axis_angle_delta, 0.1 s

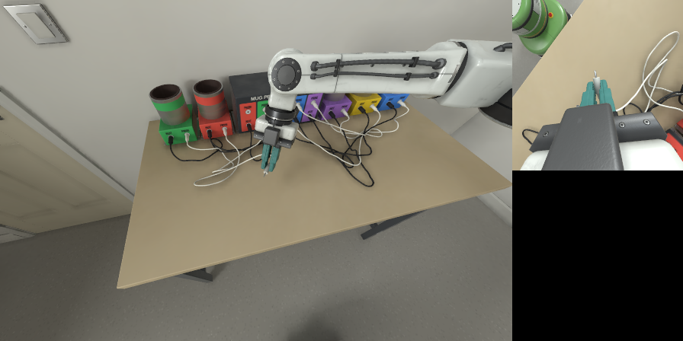R 781 72 124, -29 22 -93, 61 79 -1, 12. Base. Head -14 54. Camera 513 177 496, 56 -15 -81, -25 -97 0

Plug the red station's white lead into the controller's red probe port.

position: 2.0 -0.2 0.3; rotation: -0.01 -0.03 -1.00 17.5; gripper: 0.0
base: 0.0 0.0 0.0
head: -0.1 0.0
